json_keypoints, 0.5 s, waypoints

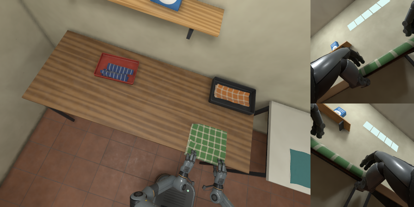R 431 -84 -7, 89 8 -45, 45 0 89, 52, tips 17 12 123, 27 81 125, 6 81 125, -13 40 67. L 433 117 -5, 89 -9 -45, -45 -2 -89, 52, tips 17 -13 124, 27 -81 125, 6 -81 124, -13 -40 67. Base. Camera 291 490 1146, 35 0 -94, 30 -95 11
{"right": {"points": [324.3, -93.1, 46.0, 415.2, -83.8, -39.8, 447.5, -83.6, 24.9], "thumb": [16.7, 12.3, 123.4], "index": [26.6, 80.9, 124.8], "middle": [5.6, 81.3, 125.0], "ring": [-13.1, 40.0, 66.6]}, "left": {"points": [326.0, 127.8, 48.8, 416.7, 116.3, -36.9, 449.0, 117.8, 27.5], "thumb": [16.6, -12.7, 123.7], "index": [26.7, -81.2, 125.0], "middle": [5.6, -81.2, 124.4], "ring": [-13.1, -40.2, 66.7]}, "base": [0.0, 0.0, 0.000]}

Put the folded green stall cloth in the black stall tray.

{"right": {"points": [320.6, -93.2, 81.9, 411.5, -83.9, -3.8, 443.7, -83.7, 60.6], "thumb": [16.8, 12.1, 123.8], "index": [26.8, 81.1, 124.9], "ring": [-13.3, 40.2, 66.4]}, "left": {"points": [321.8, 127.4, 86.2, 412.5, 115.9, 0.7, 444.8, 117.4, 64.8], "thumb": [16.7, -12.3, 123.7], "index": [26.8, -81.4, 125.1], "ring": [-13.2, -40.6, 66.8]}}
